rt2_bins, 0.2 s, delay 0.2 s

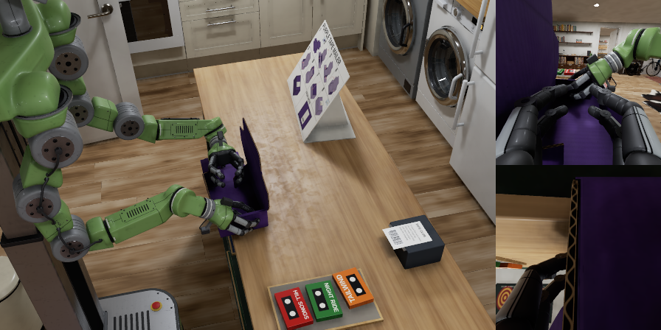R 526 -107 905, 80 4 -59, -7 100 -4, 6, tips 19 -8 145, 18 14 143, -18 11 145, -18 -10 145. L 486 44 960, 6 -100 -5, -100 -6 1, 31, tips 19 23 147, 18 -24 147, -18 -24 146, -18 24 146. Base. Camera 366 -1218 2112, 11 75 -66, 98 -19 -5

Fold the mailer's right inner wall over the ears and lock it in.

0 129 128 132 128 136 129 255 128 128 128 128 128 128 128 128 128 128 128 128 129 128 128 128 128 128 191 128 128 128 128 128 128 128 128 128 128 128 128 128 128 128
